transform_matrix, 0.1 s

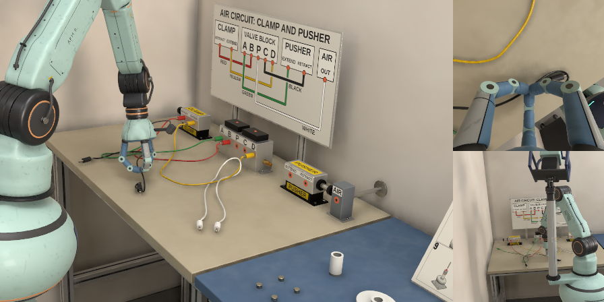R 332 155 28, -1 -20 -98, -91 -41 9, 1, tips 0 -7 133, 8 5 131, -7 5 133. Base. Camera -372 -1275 671, 53 78 -34, 83 -55 4
matrix: 0.417 -0.909 -0.012 0.332 -0.891 -0.406 -0.202 0.155 0.178 0.095 -0.979 0.028; gripper: 0.001; thumb: 0.000 -0.007 0.133; index: 0.008 0.005 0.131; middle: -0.007 0.005 0.133
base: 0.000 0.000 0.000

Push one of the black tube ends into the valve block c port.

matrix: 0.417 -0.909 -0.013 0.331 -0.891 -0.406 -0.202 0.159 0.178 0.096 -0.979 0.055; gripper: 0.000; thumb: 0.000 -0.004 0.131; index: 0.007 0.004 0.131; middle: -0.003 0.001 0.131
